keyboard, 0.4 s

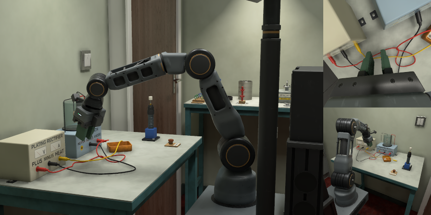R -270 311 1385, -32 92 21, 57 1 82, 20. Base. Camera 416, 0 16 99, 100 1 0

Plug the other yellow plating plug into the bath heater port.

> d38 f2 w84 i1 e21
